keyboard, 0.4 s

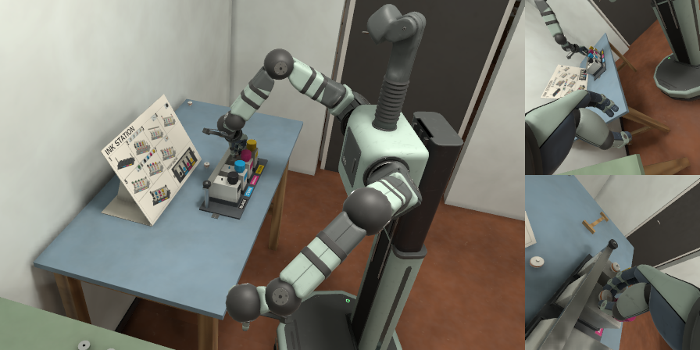R -36 931 1388, 0 100 0, 42 0 91, 14, tips 13 26 104, 20 52 105, 5 52 105, -8 36 46. L 18 853 616, 0 100 0, 8 0 -100, 39, tips 13 -14 105, 20 -65 105, 5 -65 105, -8 -34 56. Base. Camera 1864, 4 59 80, 100 -7 0

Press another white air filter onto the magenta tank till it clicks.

R> f6 s1 x14 thumb 0 1 -1 index 0 -1 -1 middle -1 -1 0 L> x1
